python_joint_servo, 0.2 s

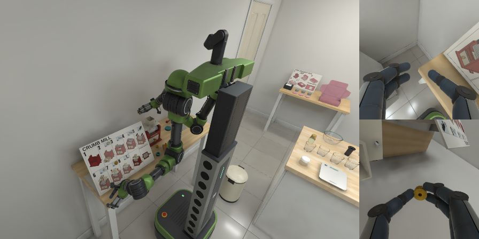R joints -39 10 131 -14 -104 -58, 478 127 282, 43 77 -48, -42 64 64, 16, tips 0 -17 145, 12 15 146, -12 17 146. L joints 101 -11 113 56 -107 41, 170 592 46, 41 50 -77, 78 -63 0, 32, tips 0 25 145, 12 -24 146, -12 -24 147. Torso joints 712. Base. Camera -421 886 981, 49 -69 -53, -76 -64 11
right.servo_j([-0.683, 0.180, 2.283, -0.253, -1.816, -1.017])
right.gripper.move(0.016)
right.move_thumb(0.000, -0.017, 0.145)
right.move_index(0.012, 0.015, 0.146)
right.move_middle(-0.012, 0.017, 0.146)
left.servo_j([1.754, -0.188, 1.981, 0.978, -1.871, 0.713])
left.gripper.move(0.032)
left.move_thumb(0.000, 0.025, 0.145)
left.move_index(0.012, -0.024, 0.146)
left.move_middle(-0.012, -0.024, 0.147)
torso.move(0.712)
base.move(0.000, 0.000, 0.000)

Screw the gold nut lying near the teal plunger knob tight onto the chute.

right.servo_j([-0.698, 0.200, 2.266, -0.273, -1.811, -1.209])
right.gripper.move(0.001)
right.move_thumb(0.000, -0.009, 0.142)
right.move_index(0.012, 0.011, 0.144)
right.move_middle(-0.012, 0.010, 0.143)
left.move_index(0.012, -0.025, 0.146)
